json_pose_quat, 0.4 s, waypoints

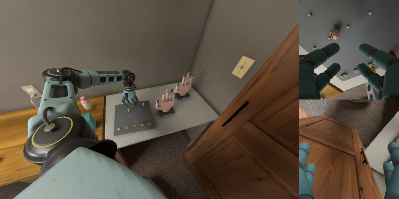R 397 -188 605, 0 0 -100, 0 100 0, 112, tips 19 -66 131, 19 66 131, -19 66 131, -19 -66 131. L 399 462 107, -15 -5 -99, 31 -95 0, 28, tips 18 22 131, 19 -22 131, -19 -22 131, -19 22 131. Base. Head 39 46. Camera 116 53 652, 54 44 -72, 63 -78 0
{"right": {"position": [0.397, -0.188, 0.605], "rotation": [0.001, 0.000, -1.000, 0.000], "gripper": 0.112, "thumb": [0.019, -0.066, 0.131], "index": [0.019, 0.066, 0.131], "middle": [-0.019, 0.066, 0.131], "ring": [-0.019, -0.066, 0.131]}, "left": {"position": [0.399, 0.462, 0.107], "rotation": [0.015, 0.985, 0.154, -0.078], "gripper": 0.028, "thumb": [0.018, 0.022, 0.131], "index": [0.019, -0.022, 0.131], "middle": [-0.019, -0.022, 0.131], "ring": [-0.019, 0.022, 0.131]}, "base": [0.000, 0.000, 0.000], "head": [0.682, 0.794]}

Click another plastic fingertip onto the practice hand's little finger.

{"right": {"position": [0.398, -0.189, 0.605], "rotation": [0.000, 0.000, -1.000, 0.000]}, "left": {"position": [0.379, 0.487, 0.063], "rotation": [0.016, 0.976, 0.205, -0.067], "gripper": 0.029, "ring": [-0.019, 0.021, 0.131]}, "base": [0.000, 0.000, -0.001], "head": [0.679, 0.794]}
